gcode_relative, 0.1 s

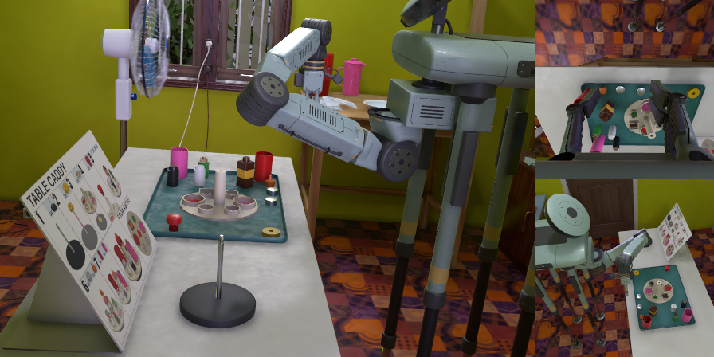R 408 -225 1030, -1 -1 -100, 0 100 -1, 78. Base. Camera 606 1415 1401, -6 -95 -31, -100 4 7

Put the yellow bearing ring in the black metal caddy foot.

G91 G1 X13.6 Y15.5 Z-10.2 A0.0 B0.0 C0.0 S53.8
